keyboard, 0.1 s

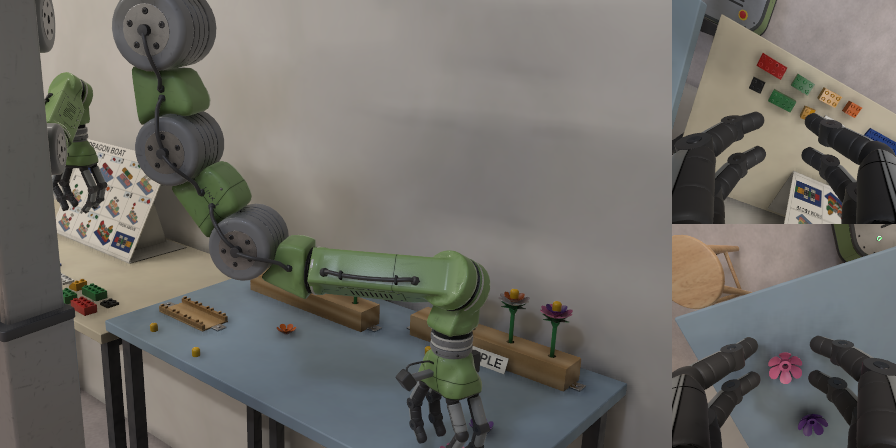R 170 639 1007, 0 100 0, -53 0 84, 47, tips 18 -31 147, 18 32 146, -18 32 147, -18 -32 146. L -583 476 1717, 0 100 0, -96 0 28, 36, tips 18 26 147, 18 -26 147, -18 -25 147, -18 26 147. Base. Camera 1453, 0 29 96, 100 -1 0

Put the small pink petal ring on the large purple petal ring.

R> a1 f5 x5 thumb 0 -1 1 index 0 2 1 middle 0 2 1 ring 0 -3 1
